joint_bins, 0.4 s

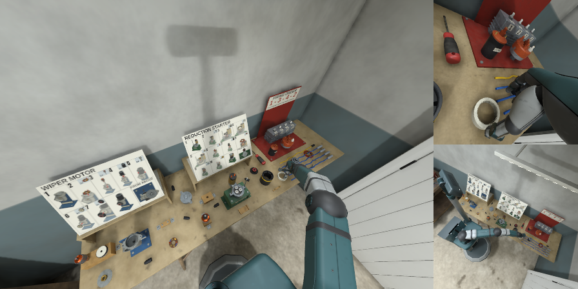R joints -37 83 52 8 0, 633 458 73, 0 0 -100, 80 61 0, 53, tips 15 0 124, 15 93 125, 6 43 74. Torso joints 834. Base. Head 62 50. Camera -23 241 961, 30 57 -77, 88 -47 0

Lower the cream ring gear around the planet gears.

128 135 121 128 128 140 128 128 128 128 128 128 128 128 128 128 128 128 128 128 128
